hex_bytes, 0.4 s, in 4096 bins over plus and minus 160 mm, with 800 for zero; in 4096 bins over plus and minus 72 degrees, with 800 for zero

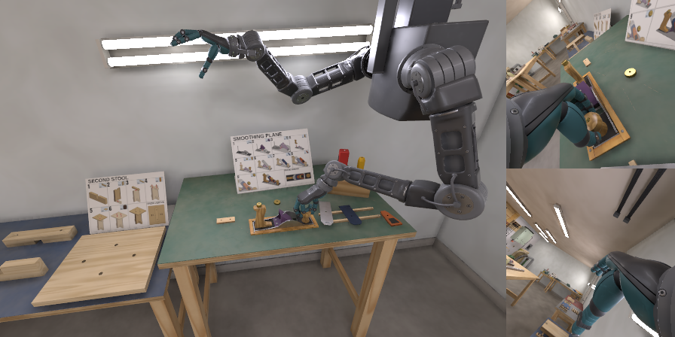R -204 29 801, -78 57 -27, -54 -82 -19, 96, tips 15 -12 123, 21 106 124, 4 106 125, -13 107 122. L 189 630 761, 1 100 0, 99 -1 11, 34, tips 15 -21 124, 24 -70 126, 6 -71 125, -10 -41 63. Base. Camera 680, -3 47 88, 100 5 0

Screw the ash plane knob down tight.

80080080080080080000080080080080080080080080080080080080080F7FA7FF7F77FDB31CD08007F37FF80080080080080C8048007F97D8800800800
